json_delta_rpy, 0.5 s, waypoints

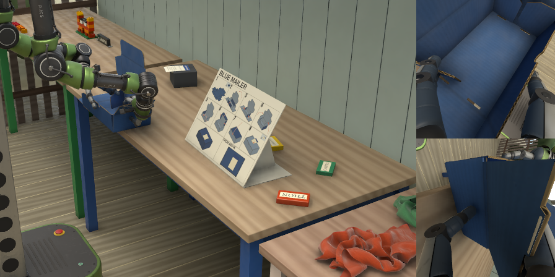R 405 -134 77, -1 90 -45, -5 44 89, 30, tips 0 -24 145, 12 23 147, -12 23 147. L 385 72 62, 39 -62 -69, -84 -54 0, 126, tips 0 75 145, 12 -76 146, -12 -81 143. Base. Camera -486 -2206 995, 47 78 -42, 86 -51 0

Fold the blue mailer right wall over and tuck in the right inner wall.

{"right": {"position": {"x": 1.3, "y": -0.1, "z": -0.7}, "rotation": {"roll": -0.2, "pitch": 0.0, "yaw": -0.2}, "grip": 0.24, "thumb": {"thumb_x": 0.0, "thumb_y": -0.5, "thumb_z": 0.2}, "index": {"index_x": 0.0, "index_y": -1.0, "index_z": -1.0}, "middle": {"middle_x": 0.0, "middle_y": -0.2, "middle_z": 0.1}}, "left": {"position": {"x": 1.2, "y": -0.1, "z": -0.4}, "rotation": {"roll": 0.0, "pitch": 0.1, "yaw": 0.0}, "grip": 0.95, "thumb": {"thumb_x": 0.0, "thumb_y": -2.0, "thumb_z": 0.4}, "index": {"index_x": 0.0, "index_y": -17.0, "index_z": -9.8}, "middle": {"middle_x": 0.0, "middle_y": 52.5, "middle_z": 10.1}}, "base": {"forward": -0.1, "left": -0.1, "turn_left": 0.0}}
